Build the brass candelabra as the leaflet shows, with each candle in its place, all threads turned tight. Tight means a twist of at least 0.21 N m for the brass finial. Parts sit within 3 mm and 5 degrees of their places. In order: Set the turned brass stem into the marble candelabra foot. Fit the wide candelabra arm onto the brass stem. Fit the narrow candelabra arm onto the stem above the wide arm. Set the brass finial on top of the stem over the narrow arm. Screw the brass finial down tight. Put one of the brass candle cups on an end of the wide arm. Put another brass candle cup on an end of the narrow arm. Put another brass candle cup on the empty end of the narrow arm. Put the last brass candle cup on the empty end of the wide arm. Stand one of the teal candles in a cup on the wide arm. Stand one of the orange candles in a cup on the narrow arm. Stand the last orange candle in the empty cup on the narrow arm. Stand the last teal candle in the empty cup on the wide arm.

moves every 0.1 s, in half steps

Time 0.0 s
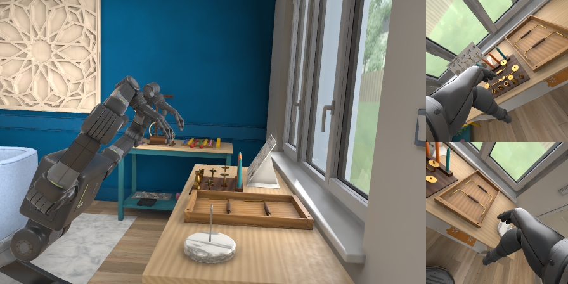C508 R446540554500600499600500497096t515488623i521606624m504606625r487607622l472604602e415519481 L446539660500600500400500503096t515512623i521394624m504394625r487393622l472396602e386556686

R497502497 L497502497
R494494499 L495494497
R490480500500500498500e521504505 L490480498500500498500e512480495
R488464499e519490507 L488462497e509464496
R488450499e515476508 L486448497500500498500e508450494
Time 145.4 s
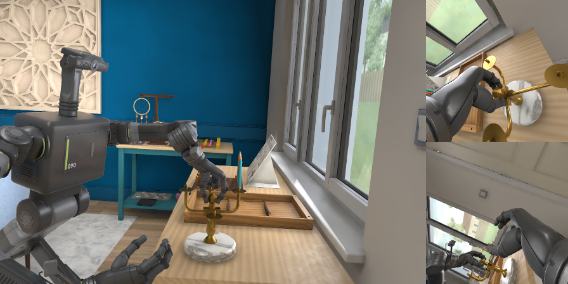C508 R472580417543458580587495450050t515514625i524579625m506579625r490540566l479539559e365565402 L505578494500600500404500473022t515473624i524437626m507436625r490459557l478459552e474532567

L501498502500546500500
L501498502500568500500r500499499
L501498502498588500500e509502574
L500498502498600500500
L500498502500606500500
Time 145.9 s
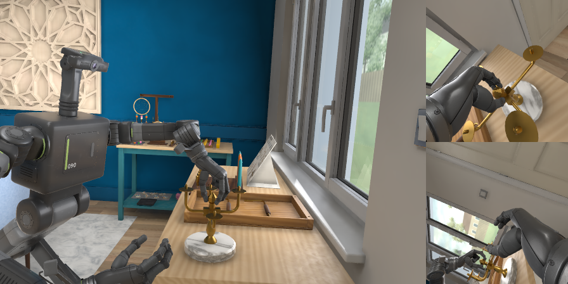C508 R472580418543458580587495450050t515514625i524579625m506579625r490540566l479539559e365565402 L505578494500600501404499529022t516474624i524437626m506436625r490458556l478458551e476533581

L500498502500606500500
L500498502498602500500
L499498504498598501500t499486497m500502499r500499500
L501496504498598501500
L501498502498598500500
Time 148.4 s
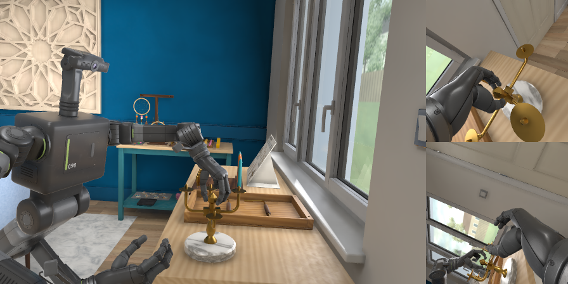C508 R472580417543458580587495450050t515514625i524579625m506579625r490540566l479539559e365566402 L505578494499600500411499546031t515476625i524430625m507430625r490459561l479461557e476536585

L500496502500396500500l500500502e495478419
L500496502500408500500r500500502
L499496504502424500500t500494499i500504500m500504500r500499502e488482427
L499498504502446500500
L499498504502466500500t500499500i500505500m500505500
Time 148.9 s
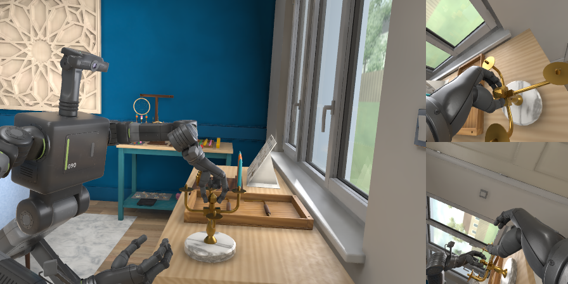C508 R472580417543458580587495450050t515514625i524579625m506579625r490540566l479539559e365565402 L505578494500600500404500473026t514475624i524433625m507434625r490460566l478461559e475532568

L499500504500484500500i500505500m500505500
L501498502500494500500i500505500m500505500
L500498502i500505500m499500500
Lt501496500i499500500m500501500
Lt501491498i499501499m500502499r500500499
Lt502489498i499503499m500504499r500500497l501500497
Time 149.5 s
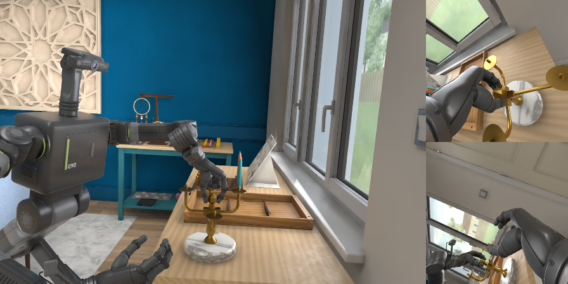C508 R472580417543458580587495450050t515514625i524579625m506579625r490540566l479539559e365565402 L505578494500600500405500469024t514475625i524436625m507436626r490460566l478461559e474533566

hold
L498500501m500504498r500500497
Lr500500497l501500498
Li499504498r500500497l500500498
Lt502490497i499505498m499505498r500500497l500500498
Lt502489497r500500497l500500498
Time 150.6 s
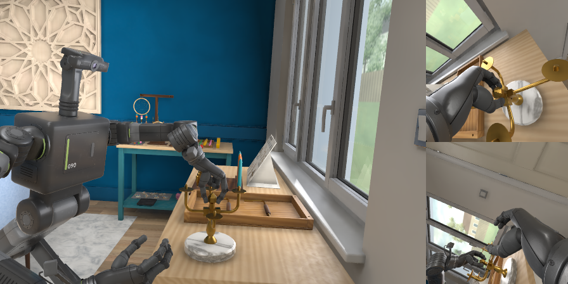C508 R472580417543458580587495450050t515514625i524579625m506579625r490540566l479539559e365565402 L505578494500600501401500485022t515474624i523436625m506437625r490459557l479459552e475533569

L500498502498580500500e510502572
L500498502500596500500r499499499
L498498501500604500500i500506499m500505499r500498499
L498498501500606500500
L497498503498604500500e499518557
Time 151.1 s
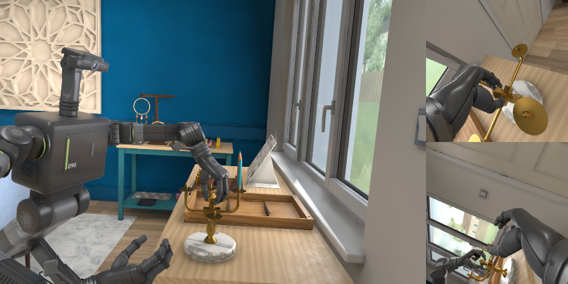C508 R472580417543458580587495450050t515514625i524579625m506579625r490540566l479539559e365565402 L505578494500600501417499556022t515474624i524436625m506437625r490457556l478459551e476536587

L500498502498602500500
L500498502500600502500
L500498502500598500500
L499498504500598500500t499489498
L499498504498600500500
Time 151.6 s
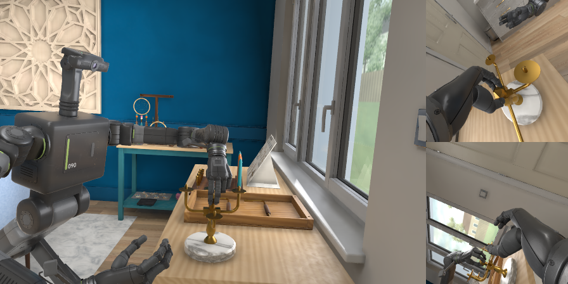C508 R472580417544458580587495450050t515514625i524579625m506579625r490540566l479539559e365565402 L505578494500600501496499600022t515474624i524436626m506438625r490457556l478459551e476541589

L499498504498596500500
L499498504498588500500
L499498504500574500500
L499498504500554500500
L499498504500530498500t499494499i499504499m500503499
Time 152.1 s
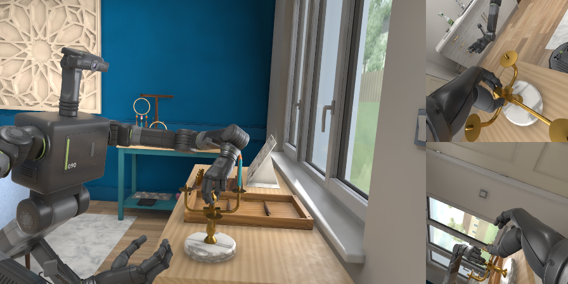C508 R472580417543458580587495450050t515514625i524579625m506579625r490540566l479539559e365565402 L505578494499600500553500585022t515473624i524436626m506437625r490457556l478459551e476543573

L499498504500504498500t500499500i500501500m500501500
L499498504500476498500t500501500i500499500m500499500e504498526
L499498504500450500500t500501500i500498500m500498500
L499498504500426500500t500502500i500498500m500498500
L499500504500408500500t501503500i500497500m500498500e505492575
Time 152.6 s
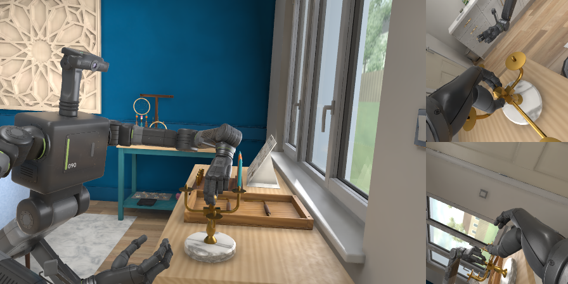C508 R472580417543458580587495450050t515514625i524579625m506579625r490540566l479539559e365565402 L505578494500600501522499597027t514475624i524433626m506434626r490457556l478459551e476543581

L500498502500400500500t501504500i500497500m500497500
L498496501498400500500t500501500m500497499
L496496501498402500500i500498500
L498498501498402500500m500498500r500501502l500501504e499490504
L498498500498398500500t500499500r500502506l500501503
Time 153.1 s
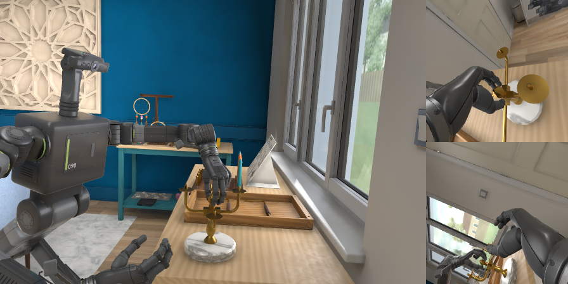C508 R472580417543458580587495450050t515514625i524579625m506579625r490540566l479539559e364566402 L505578495500600501442499582032t515477624i524430626m506431625r490457557l478459553e476538592

L500498500498396500500r500502504l501502506
L500496500500394500500r500502506l501501504
L500496502500394500500r500501505l500500503
L500498502500396500500l500500502e495474417
L499498504500406500500
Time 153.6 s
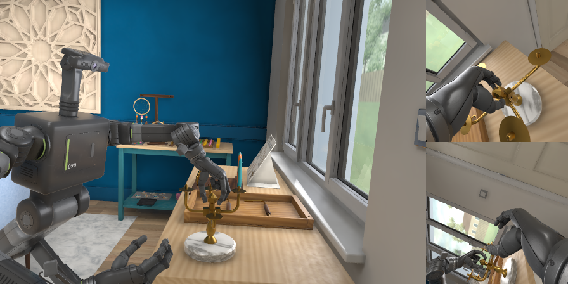C508 R472580417543458580587495450050t515514625i524579625m506579625r490540566l479539559e365566402 L505578494500600499401500515032t515477624i524430626m506430626r490460565l478460558e476535578

L499496504502420500500t500496500i499506500m501504500r500500501l501501502
L499498504502440500500t500494500i499507500m501506500r500500501
L500498502502460500500i499508500
L499498504500480500500t501500499i500508499m500506499
Lt501497499i500503499m500502499
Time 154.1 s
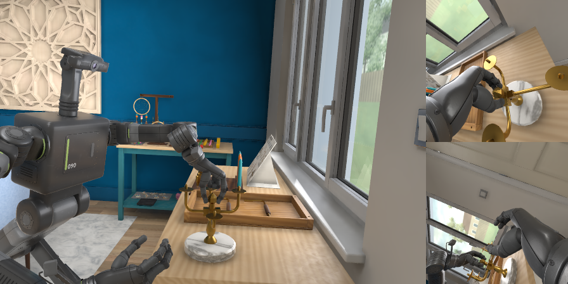C508 R472580417543458580587495450050t515514625i524579625m506579625r490540566l479539559e365565402 L505578494500600500405500469024t514475625i524437626m507435626r490460566l479461560e474534566

Lt502492498i500504498m499503498r500500499l500500499
Lt502486497i499505498m499504498r500500497l500500497
Lt502485497i499506498m500505498l501500497
L500498502500506500500r500500497e500492502
L500498502500514500500i498507498r500500497l501499497
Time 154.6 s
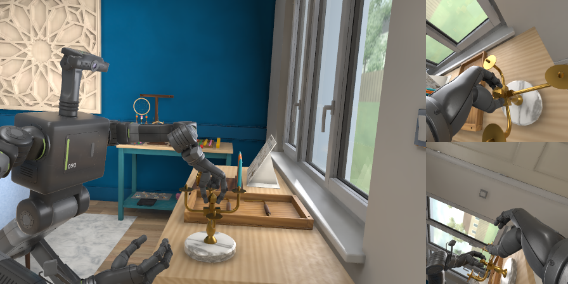C508 R472580417543458580587495450050t515514625i524579625m506579625r490540566l479539559e365565402 L505578494500600500404500471022t514473624i524437626m507436625r490460563l479461557e474534566

L500498502500532500500
L500498502500554500500r500500497
L500498502500576500500r500500497l500500498
L500498502500592500500e508504578
L500498502498602500500r500499497l500500498
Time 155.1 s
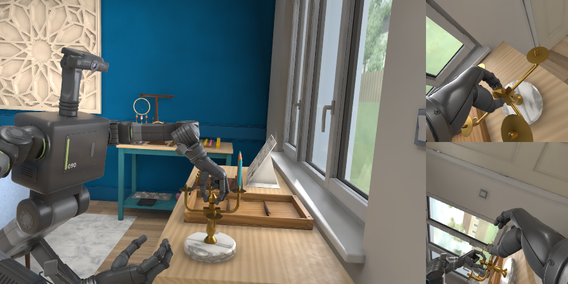C508 R472580418543458580587495450050t515514625i524579625m506579625r490540566l479539559e365565402 L505578494500600501404500528022t515474624i524437626m507437625r490460559l479460553e476534579

L500498502498606501500
L500498502500606502500
L500498502500602500500t501487497r499499499l500499499
L500498502498600500500
L499498504498598500500
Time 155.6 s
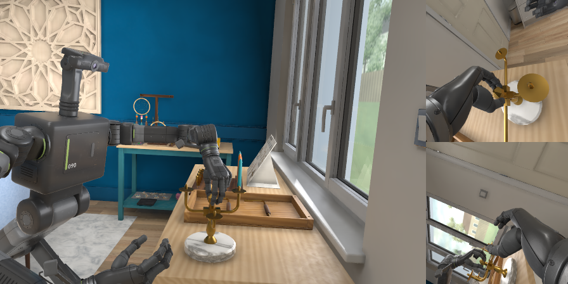C508 R472580417543458580587495450050t515514625i524579625m506579625r490540566l479539559e365566402 L505578494499600501461499592022t515474624i524437626m507437625r490459557l478459552e476539591

L500498502498598500500t500487497r500498499l500499499
L500498502500600500500
L500498502500598500500e501508434
L499498504498590500500
L499496504498578500500
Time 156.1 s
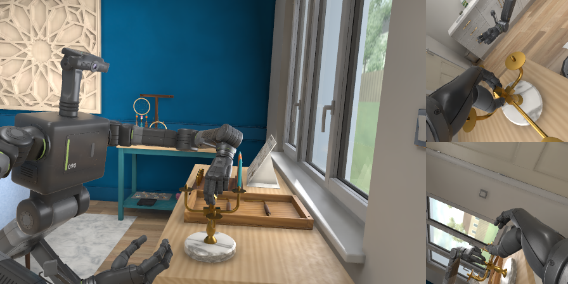C508 R472580417544458580587495450050t515514625i524579625m506579625r490540566l479539559e364566402 L505578494500600500538500592022t516473624i524436626m507437625r490457556l478458551e476543581

L499498504500558500500
L497496503502534499500t499492498i499506498m500502499
L497496503502508499500t500498500i500501500m500501500
L499498504502482499500t500501500i500499500m500499500
L499498504500450498500t500501500i500498500m500498500
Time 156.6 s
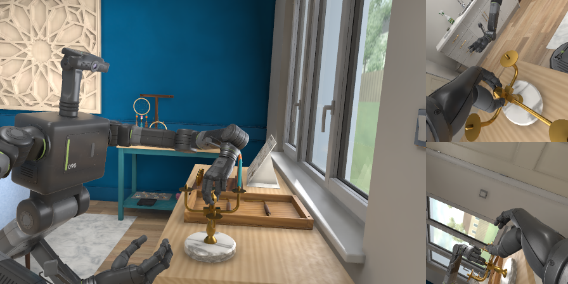C508 R472580417543458580587495450050t515514625i524579625m506579625r490540566l479539559e364566402 L505578494500600500548500587024t515474625i524434626m507436625r490457556l478458551e476543574

L499498504500426498500t500502500i500498500m500498500e505500573
L497498503500410500500t501502500i500498500m500497500
L497498503500404500500t501503500i500497500m500497500
L498498501498402500500t500502500m500497500
L498496501498406500500t500501500i500497500r500501501l500500501
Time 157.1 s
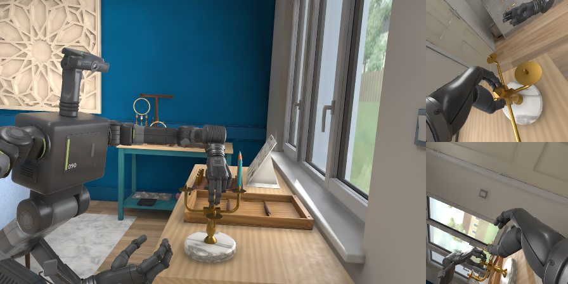C508 R472580417543458580587495450050t515514625i524579625m506579625r490540566l479539559e364566402 L505578494501600501482499598031t516477625i524431626m507432625r490457556l478458551e476541590

L498498501498404501500t500499500r500502504l500501504
L500498502500400502500i500499500r500501503l501503504
L500498502500396500500t499499500r500501507l500501504
L500496500500390500500r500501505l500500502
L500496502500386500500i500501500r500500504l500500502
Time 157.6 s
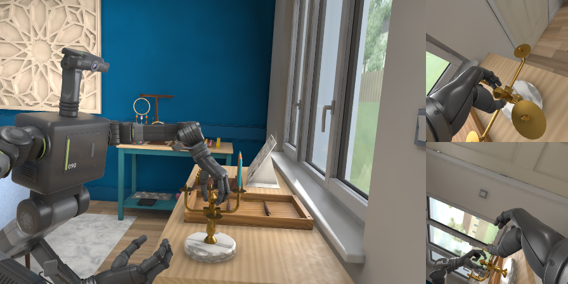C508 R472580417543458580587495450050t515514625i524579625m506579625r490540566l479539559e365566402 L505578494499600500414499550032t515477625i524429626m507431625r490459563l478460556e476535586

L500498502500394500500r500500502
L500498502500410498500t500496500i500505500m500503500r500500502l501501504e492488420
L499498504500430500500t500494500i500507500m500505500
L499496504500454500500t500494500i500507500m500505500
L499498504502476500500t500499500i500508500m500505500
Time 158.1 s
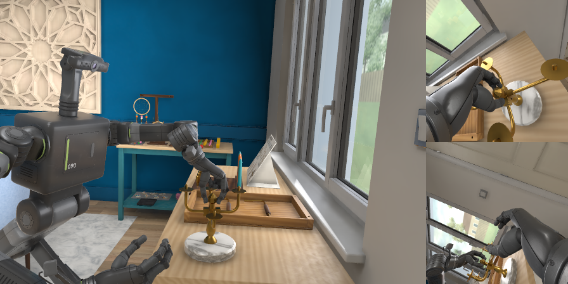C508 R472580417543458580587495450050t515514625i524579625m506579625r490540566l479539559e365566402 L505578494500600499401500483025t514474625i524435626m507434626r490459566l479461560e475533570

Lt501496499i499503499m500501499
L498498501500498500500t502491498i499504498m499502499r500500499l500500499
Lt503485496i499505497m499504498r500500497l501500497
Lt503485496i499507498
L500498502500506500500m500505498r500500497l501499497
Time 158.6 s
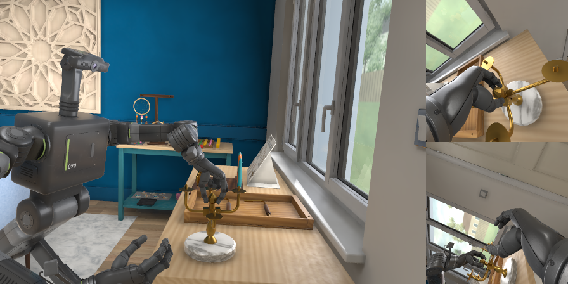C508 R472580418543458580587495450050t515514625i524579625m506579625r490540566l479539559e365566402 L505578494500600500402500479022t514472624i524436626m506435625r490459563l479461557e475533569

L500498502500514500500i498508498r500500497l501500497
L501498502500534500500
L500498502500558500500t502487497r500500497l500500498
L500498502500584500500e508504572
L500498502500604502500r500499497l500500498
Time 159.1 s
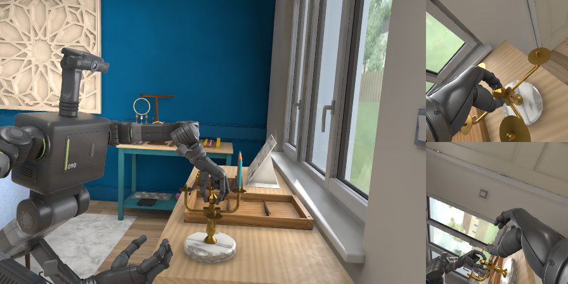C508 R472580417543458580587495450050t515514625i524579625m506579625r490540566l479539559e365566402 L505578494500600501403500525022t515473625i524436626m506436625r490460559l479461554e476534578

L499498504500610502500
L499498504498608500500t501487497l500499498e499516564
L500498502498604500500r499499498e498508545
L500498502498600500500
L500498502498598501500
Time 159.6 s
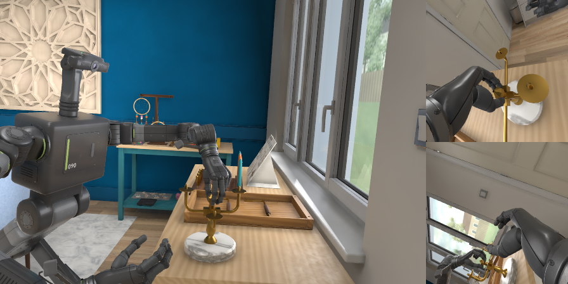C508 R472580417543458580587495450050t515514625i524579625m506579625r490540566l479539559e364566402 L505578494500600501459499591022t515473625i524436626m506436625r490458556l479460552e476537592

L500498502500596502500t500487497r500499499l500499499
L500498502500596502500
L500498502500596500500
L500498502498592501500
L500496502500582502500t498487496m500503499
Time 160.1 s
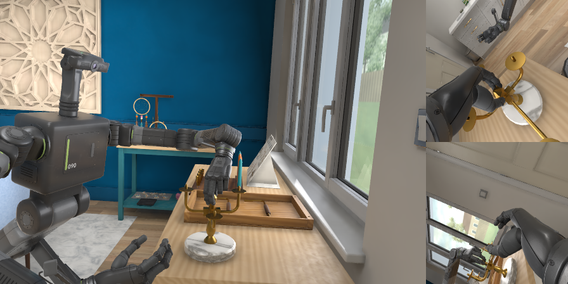C508 R472580417544458580587495450050t515514625i524579625m506579625r490540566l479539559e365566402 L505578494501600500530499595022t516473625i524436626m506436625r490457556l478459551e476543581

L500496502500562502500e494490431
L500496502500538500500t498492498i499506498m500502499
L499496504500508500500t500499500i500501500m500501500
L499498504502480500500t500501500i500499500m500499500
L499498504502452500500t500502500i500499500m500498500
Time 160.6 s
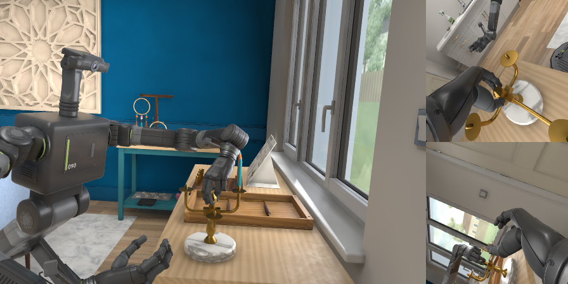C508 R472580417543458580587495450050t515514625i524579625m506579625r490540566l479539559e364566402 L505578494500600500548500588024t516474625i524434626m506435625r490457556l478459551e476542574

L497498503500432500500t500502500i500498500m500498500
L497498503500414500500t501503500i500498500m500497500e503490575
L497498503500406500500t501504500i500497500m500497500
L498496501500402500500t500502500
L496496501498402501500t500501500
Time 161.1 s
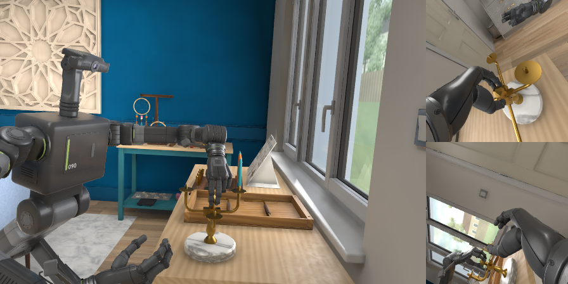C508 R472580418543458580587495450050t515514625i524579625m506579625r490540566l479539559e364566402 L505578495500600501483499599032t516478625i524431626m506432625r490457556l478459551e476539590

L498498501498404501500t499499500i500499499m500499500r500500503l500500503e498484508
L498498501498404500500r500501503l500501503
L500498500500400500500r500502507l501502506
L500498500500396500500m500499500r500501504l500501504
L500496500500394500500l500500503
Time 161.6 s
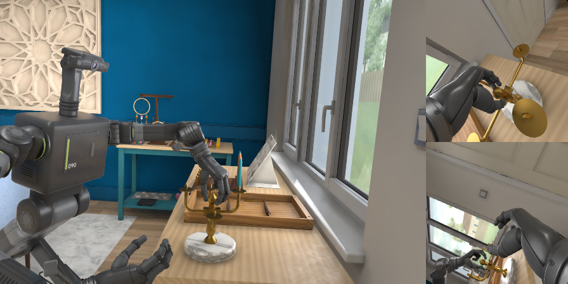C508 R472580417543458580587495450050t515514625i524579625m506579625r490540566l479539559e365565402 L505578494499600500411499545032t515477625i524430625m506430625r490459562l478460557e476535587

L500498502500394500500r500500502l500500502
L499496504500402500500e493480416
L499498504500414500500t500497500i500501500m500501500r500501504l501501502
L499496504502434499500t500494500i500505500m500504500
L500498502502454500500
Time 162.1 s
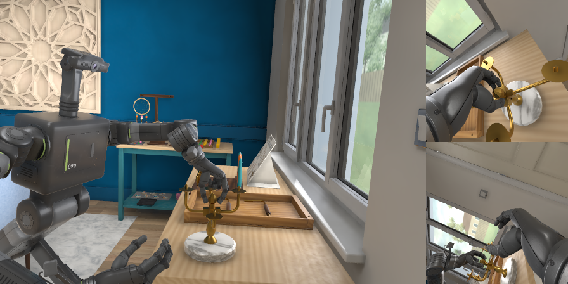C508 R472580417543458580587495450050t515514625i524579625m506579625r490540566l479539559e364566402 L505578494500600500402500479029t515475625i524431625m506431625r490460566l479461559e475532569

L499498504500476500500t500499500i500505500m500504500
L499498504500490500500i500505500m500504500
Li500505500m500505500
Li499500500m500505500
Lt500495499i499501500m500500499
L498498501500504500500t501490498i499503499m500501499r500500498l500500499
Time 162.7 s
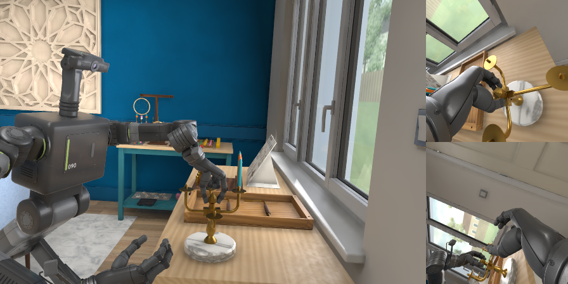C508 R472580417543458580587495450050t515514625i524579625m506579625r490540566l479539559e364566402 L505578495500600500405500469024t515475625i524436626m506437626r490460566l479461559e474532566

L498498501500512500500t501489497i499505498m500502498r500500497l501500497
L500498502500526500500m500504499e503494521
L500498502498548500500t501491498i499506498r500500497
L500498502498570500500m500504499r500500497l501500497
L500498502500588502500e509506576
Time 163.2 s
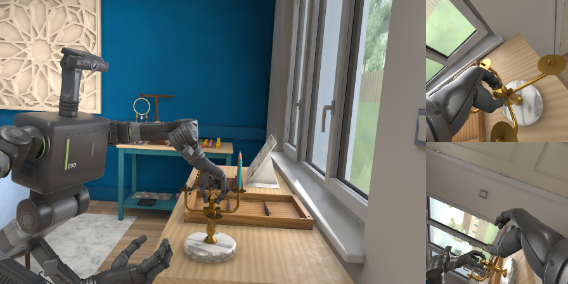C508 R472580417543458580587495450050t515514625i524579625m506579625r490540566l479539559e365565402 L505578494500600500400500492023t515473624i523436625m506436625r490460563l479461556e475532574

L500498502500600502500r500500497
L500498502500606500500t500490498r500500497l500499498
L498498501498604500500t500489498
L498498501498600500500t500488497i500507498m500504498r500499498l500499498e500518545
L499498504498598500500t500487497m500505498l500499499
